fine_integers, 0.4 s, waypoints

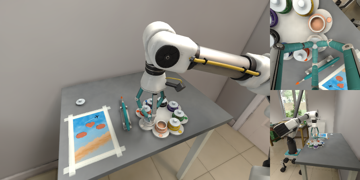R 533 -256 47, 0 0 -100, -18 98 0, 8, tips 0 -11 198, 9 5 198, -9 5 198. Base. Camera 246 -69 441, 72 -31 -62, -39 -92 1
53291,-25598,4652,-2911,31242,-1,802,0,-1072,19763,905,487,19830,-884,517,19802,0,0,0

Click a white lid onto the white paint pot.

53286,-25536,3428,-2932,31294,6,0,0,19,19418,-477,-219,19329,506,-335,19236,-9,-11,3
